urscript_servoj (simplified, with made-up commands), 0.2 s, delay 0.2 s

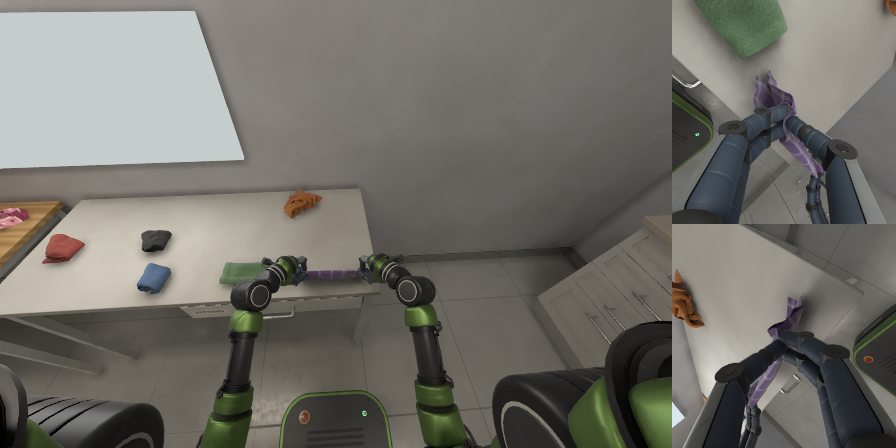R joints -1 -15 126 40 -50 142, 506 -119 905, 45 28 -85, -72 -45 -53, 0, tips 0 -6 146, 12 5 147, -12 4 148. L joints -6 -13 125 37 -48 144, 511 91 906, 44 -30 -85, 70 -48 53, 0, tips 0 10 147, 12 -5 148, -12 -4 148. Torso joints 597. Base. Head -3 49. Camera 110 -4 1600, 66 -3 -75, -5 -100 0
right: servoj([-0.0244, -0.2533, 2.2029, 0.6931, -0.8722, 2.4697])
right: rq_move(255)
right: set_thumb([0.000, -0.006, 0.146])
right: set_index([0.012, 0.005, 0.147])
right: set_middle([-0.012, 0.004, 0.148])
left: servoj([-0.1042, -0.2287, 2.1826, 0.6499, -0.8446, 2.5060])
left: rq_move(255)
left: set_thumb([0.000, 0.010, 0.147])
left: set_index([0.012, -0.005, 0.148])
left: set_middle([-0.012, -0.004, 0.148])
set_torso([0.597])
set_base([0.000, 0.000, 0.0000])
set_head([-0.0494, 0.8492])

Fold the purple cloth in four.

right: servoj([-0.0328, -0.2650, 2.3358, 0.6195, -1.0470, 2.5575])
right: set_thumb([0.000, 0.008, 0.139])
right: set_index([0.012, -0.005, 0.142])
right: set_middle([-0.012, -0.008, 0.142])
left: servoj([-0.1119, -0.2361, 2.3155, 0.5767, -1.0321, 2.5989])
left: set_thumb([0.000, -0.006, 0.139])
left: set_index([0.012, 0.008, 0.142])
left: set_middle([-0.012, 0.008, 0.142])
set_head([-0.0513, 0.8511])
